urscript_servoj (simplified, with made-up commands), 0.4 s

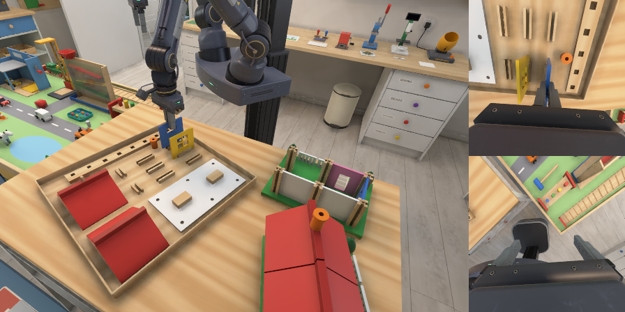R joints -9 6 -4 111 -21 67 14, 374 -243 1049, 0 0 -100, 0 -100 0, 110. L joints -31 51 -58 109 35 39 -22, 435 279 859, 0 1 -100, 32 -95 -1, 5. Torso joints 526. Base. Camera 619 1011 1345, -40 -65 -65, -87 49 4
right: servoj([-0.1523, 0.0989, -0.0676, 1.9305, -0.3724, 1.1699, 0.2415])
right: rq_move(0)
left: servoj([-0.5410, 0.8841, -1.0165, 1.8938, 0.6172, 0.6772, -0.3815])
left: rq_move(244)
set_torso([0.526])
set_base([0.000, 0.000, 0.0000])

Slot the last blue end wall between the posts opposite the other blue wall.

right: servoj([-0.1517, 0.0998, -0.0681, 1.9317, -0.3725, 1.1674, 0.2413])
left: servoj([-0.6893, 0.7135, -1.2400, 1.9200, 0.4750, 0.8330, -0.3566])
left: rq_move(255)
set_base([0.000, 0.000, -0.0001])
